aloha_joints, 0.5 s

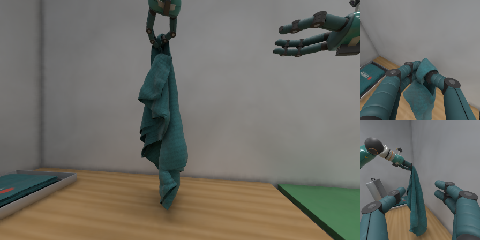R joints 25 60 31 108 118 -51 61, 460 -345 526, 66 73 19, 74 -67 0, 60, tips 0 -39 145, 12 38 147, -12 38 147. L joints 131 23 -79 53 -118 80 -24, 644 -37 592, 90 12 -43, 13 -99 0, 0, tips 0 10 145, 12 -5 148, -12 -7 148. Torso joints 487. Base. Head -12 0. Camera 196 -19 318, 98 -21 0, -21 -98 0
[2.294, 0.402, -1.376, 0.920, -2.067, 1.394, -0.412, 0.00, 0.000, 0.010, 0.145, 0.012, -0.005, 0.148, -0.012, -0.007, 0.148, 0.433, 1.046, 0.546, 1.881, 2.053, -0.898, 1.073, 0.48, 0.000, -0.039, 0.145, 0.012, 0.038, 0.147, -0.012, 0.038, 0.147, 0.487, 0.000, 0.000, 0.000, -0.208, -0.001]

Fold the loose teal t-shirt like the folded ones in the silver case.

[2.336, 0.211, -1.430, 0.607, -2.089, 1.481, -0.397, 0.00, 0.000, -0.021, 0.126, 0.012, 0.023, 0.132, -0.012, 0.020, 0.133, 0.433, 1.046, 0.546, 1.881, 2.053, -0.898, 1.073, 0.48, 0.000, -0.039, 0.145, 0.012, 0.038, 0.146, -0.012, 0.039, 0.147, 0.488, 0.000, 0.000, 0.000, -0.208, 0.000]
